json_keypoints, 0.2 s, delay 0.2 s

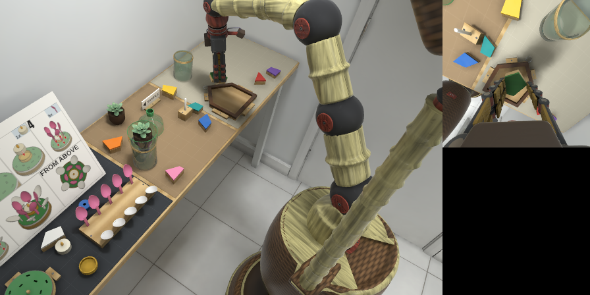R 697 -105 125, -6 -12 -99, 79 -62 3, 50. Camera -65 672 950, 44 -49 -76, -66 -75 10
{"arm": {"points": [704.5, -90.4, 243.4, 669.8, -83.6, 123.5, 725.0, -126.9, 125.6]}}

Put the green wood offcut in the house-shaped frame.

{"arm": {"points": [726.9, -109.1, 183.9, 685.0, -102.8, 67.5, 723.9, -150.6, 67.2]}}
